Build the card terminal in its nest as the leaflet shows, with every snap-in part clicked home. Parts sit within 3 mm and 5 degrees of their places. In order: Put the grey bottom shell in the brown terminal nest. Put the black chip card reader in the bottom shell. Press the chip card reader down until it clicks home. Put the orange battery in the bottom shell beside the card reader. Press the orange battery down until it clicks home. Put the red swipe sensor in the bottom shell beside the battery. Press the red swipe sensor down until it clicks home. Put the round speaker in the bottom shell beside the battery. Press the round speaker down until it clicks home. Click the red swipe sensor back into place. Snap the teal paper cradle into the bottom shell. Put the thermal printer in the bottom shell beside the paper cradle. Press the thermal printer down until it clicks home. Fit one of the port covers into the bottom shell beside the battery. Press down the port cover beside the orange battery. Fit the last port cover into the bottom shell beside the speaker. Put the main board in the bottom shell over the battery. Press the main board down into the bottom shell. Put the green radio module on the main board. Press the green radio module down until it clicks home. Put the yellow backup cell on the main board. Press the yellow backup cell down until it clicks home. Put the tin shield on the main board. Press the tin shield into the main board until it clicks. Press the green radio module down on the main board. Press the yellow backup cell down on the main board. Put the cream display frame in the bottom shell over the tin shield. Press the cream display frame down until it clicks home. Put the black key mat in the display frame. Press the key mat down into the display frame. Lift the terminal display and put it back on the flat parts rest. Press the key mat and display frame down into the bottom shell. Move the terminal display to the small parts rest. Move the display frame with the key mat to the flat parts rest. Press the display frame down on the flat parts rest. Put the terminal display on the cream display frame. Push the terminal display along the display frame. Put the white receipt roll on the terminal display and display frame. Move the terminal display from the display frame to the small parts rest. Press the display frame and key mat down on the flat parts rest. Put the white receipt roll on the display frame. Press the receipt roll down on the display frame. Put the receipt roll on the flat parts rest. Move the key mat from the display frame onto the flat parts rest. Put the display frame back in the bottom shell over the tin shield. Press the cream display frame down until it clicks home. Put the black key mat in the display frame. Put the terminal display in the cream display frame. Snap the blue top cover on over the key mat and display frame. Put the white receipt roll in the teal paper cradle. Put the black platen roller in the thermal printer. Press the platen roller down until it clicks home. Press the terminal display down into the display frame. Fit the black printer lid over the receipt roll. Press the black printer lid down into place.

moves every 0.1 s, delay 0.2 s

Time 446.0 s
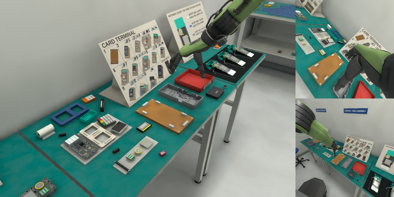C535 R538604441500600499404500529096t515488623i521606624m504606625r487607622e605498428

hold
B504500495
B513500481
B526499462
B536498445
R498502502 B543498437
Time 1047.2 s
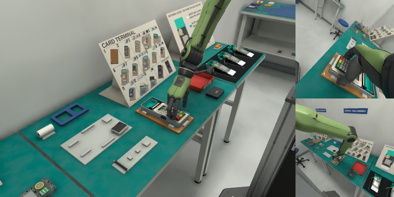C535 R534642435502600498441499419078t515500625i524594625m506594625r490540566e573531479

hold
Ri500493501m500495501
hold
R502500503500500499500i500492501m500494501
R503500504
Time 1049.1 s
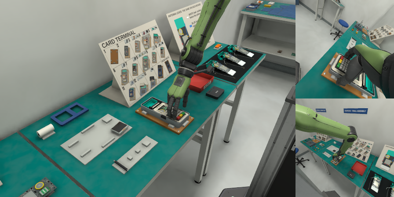C535 R534642435503600497441499419078t515500625i524594625m507594625r490540566e573531479

R504501506m500493500
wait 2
R503500504i500489501
R501500502m500492501
R500500501501500500500
R500500500
R500500500501500500500
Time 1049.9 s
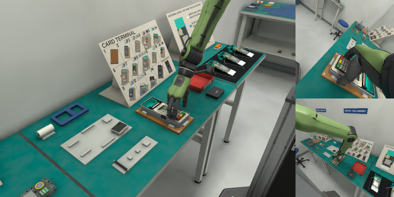C535 R534642435502600497441499420077t515500625i524593625m506593625r490540566e573531479

Ri499493501m499496500
Ri499494501m499497500
Ri499495501m500498500
Ri500496500m500499499
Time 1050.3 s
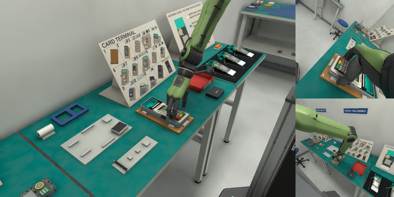C535 R534642434502600497440499420074t515500625i524590626m506590626r490540566e573531479

Ri500497500m500500499
hold
Ri500497500m500500499
Ri500497500m500499500
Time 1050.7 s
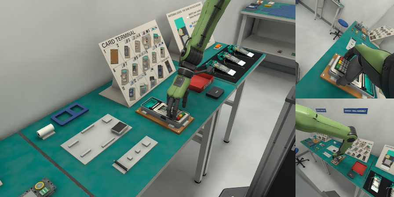C535 R534642435502600497440499420075t515500625i524591626m506591625r490540566e573531479

Ri500498500m500500501
Rm500500501
R500501500
R499501498500500501500
R498500497i499498500m500500499
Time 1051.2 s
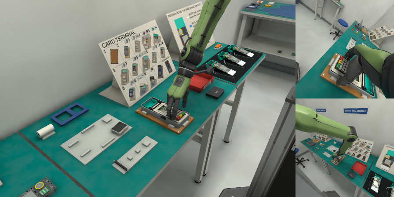C535 R534642435502600497440499420077t515500625i524592626m506592626r490540566e573531479

R497499497m500501500
Ri500501500
R499500498i501503500m500501500
hold
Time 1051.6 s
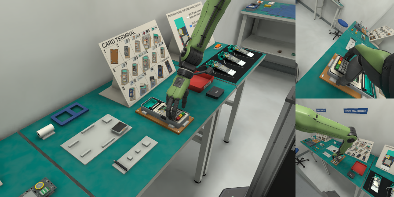C535 R533642434501600497440498420076t515500625i523590626m506593625r490540566e573532478

hold
R500500500
R500497500
R500491500e499491500
R500488500e501489500
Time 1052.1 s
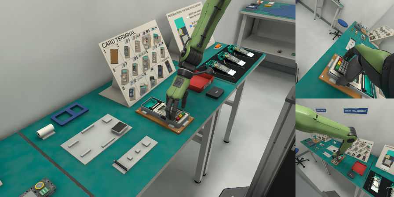C535 R533642434501600497440498420078t515500625i524593626m506593625r490540566e573532478

R501491500
R501497500
hold
hold
